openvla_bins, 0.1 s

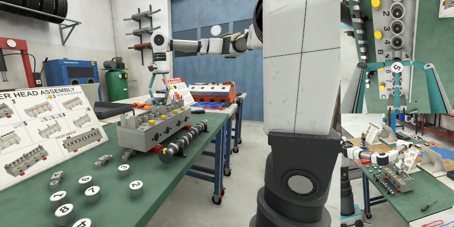R -40 -52 834, 4 97 23, -51 -17 84, 29, tips 0 -21 198, 17 10 199, -19 10 199. Base. Camera 1083, -4 -97 -23

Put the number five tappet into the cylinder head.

128 132 129 128 128 128 21 128 128 128 128 128 128 128 128 128 128 128 128
